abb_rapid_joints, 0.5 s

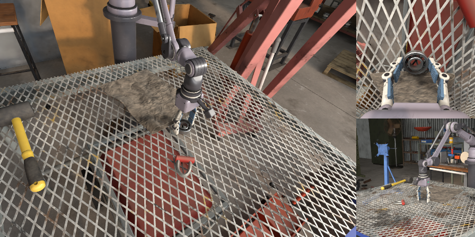R joints -39 65 138 0 89 -11, 448 364 17, 1 1 -100, 76 -64 0, 61. Camera 945 345 553, -70 -1 -72, -14 98 13
MoveAbsJ [-39.1,64.9,138.3,0.1,89.3,-10.8], vmax, fine, tool0;
g_MoveTo 61.5;

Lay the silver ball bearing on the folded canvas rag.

MoveAbsJ [-39.1,60.7,135.4,-0.2,89.8,-10.7], vmax, fine, tool0;
g_MoveTo 47.6;
